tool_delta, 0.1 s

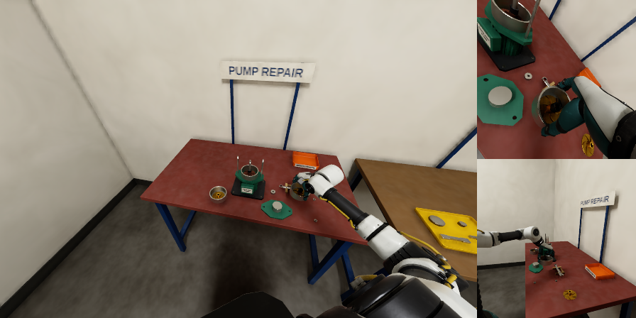R 307 617 529, 0 100 0, -18 0 98, 88, tips 15 -4 125, 24 99 125, 6 99 125, -10 43 56, -22 42 51. Base. Camera 733, 0 62 78, 100 0 0

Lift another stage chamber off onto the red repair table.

R473481540500499500485t503551496i498472500m500473497r500499500l501499501 B500500500
